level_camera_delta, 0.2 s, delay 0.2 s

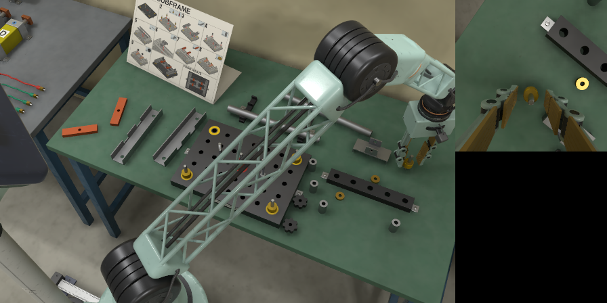R 530 1307 877, 0 100 0, -100 0 -8, 54. Base. Camera 1368, -3 82 57, 100 4 0

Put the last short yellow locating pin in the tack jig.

R500515500500500499500 B500500500
